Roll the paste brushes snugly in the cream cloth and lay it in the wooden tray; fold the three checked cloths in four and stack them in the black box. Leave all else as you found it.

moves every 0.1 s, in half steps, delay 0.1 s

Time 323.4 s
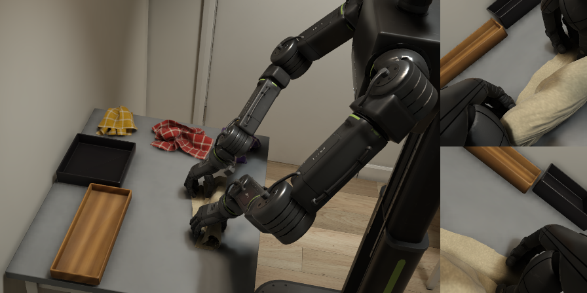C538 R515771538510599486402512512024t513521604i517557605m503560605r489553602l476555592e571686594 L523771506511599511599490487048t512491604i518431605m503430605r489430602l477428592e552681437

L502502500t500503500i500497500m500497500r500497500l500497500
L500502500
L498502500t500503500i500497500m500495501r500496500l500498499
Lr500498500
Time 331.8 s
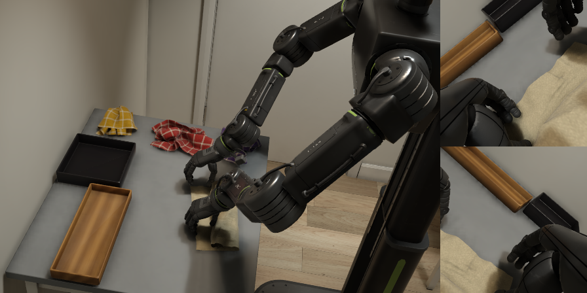C538 R514764543495599488400494496036t512515605i518564605m503563605r489564602l477566591e573682605 L519771511513599510598488487031t512482604i518439606m504437605r489438602l477437592e548680443

Lt501505501i500497500m500491502r500497500l500497500
L508504497502500502500t501505501l500497500
L508504497502500502500t501506500i500497500m499491501r500497500l500497500
L508504497t500505500i500497500m499491501
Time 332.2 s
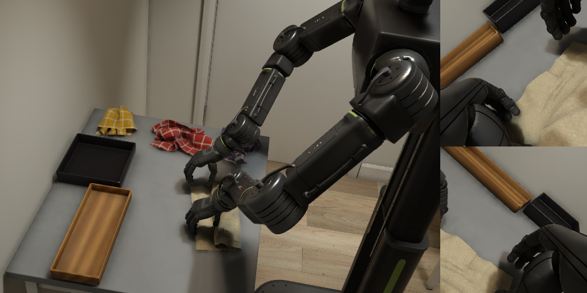C538 R514764543495599488400494495036t512515605i518564605m503563605r489564602l477566591e573682605 L520771511512599511599490487040t513487605i518436605m504434605r489435602l477433592e548681443

L508504499i500498500
L506504499500500500500t500502500
Lt500499500i500501500m500495501r500501500
Lt500493499i500504499m500501500r500504500l500504500
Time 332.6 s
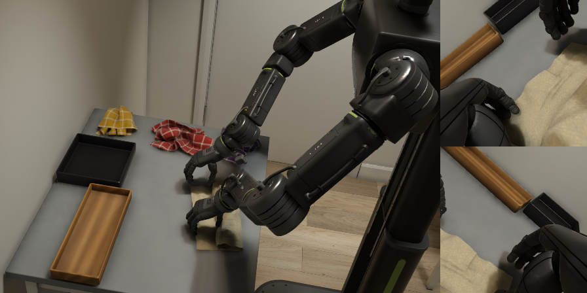C538 R514764543495599488400494495036t512515605i518564605m503563605r489564602l477566591e573682605 L520771511510599511599491487046t513490605i518434605m503430605r489433602l477432592e549681442

Lt500486498i500507499m500504500
Lt501484498i500508499m500505500r500504500l500504500
Lt500491499i500505500m500505500r500504500l500504500
Lt499510501i500493501m500500501r500496500l500496500
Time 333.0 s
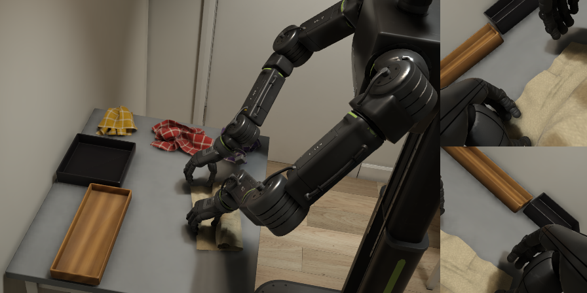C538 R514764543495599488400494495036t512515605i518564605m503563605r489564602l477566591e573682605 L520771511510599511599491487026t513476603i518441604m503434604r489438602l477436592e549681442

Lm500498501
hold
L502502498m500497501
hold
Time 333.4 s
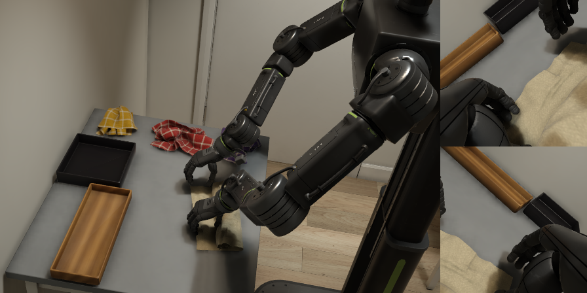C538 R514764543495599488400494495036t512515605i518564605m503563605r489564602l477566591e573682605 L520771511510599511599491487039t512487604i518434605m503435605r489434602l477432592e549681442

Lm500497502
L502500498t501498500i500501500m500499501r500503500l500502500
L500494498t501492499i500504499m500501500r500506500l500506500
L498488500t501486498i500507499m500502500
